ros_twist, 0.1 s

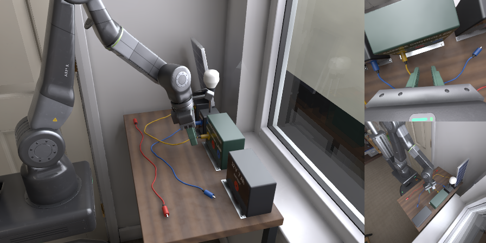R 515 9 880, 24 -7 -97, -27 -96 0, 30. Camera 233 -812 1464, 24 82 -51, 96 -29 -1

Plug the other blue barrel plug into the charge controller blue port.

twist: {linear: {x: -0.030, y: -0.313, z: 0.004}, angular: {x: 0.01, y: -0.01, z: -1.27}}
gripper: {position: 0.030}
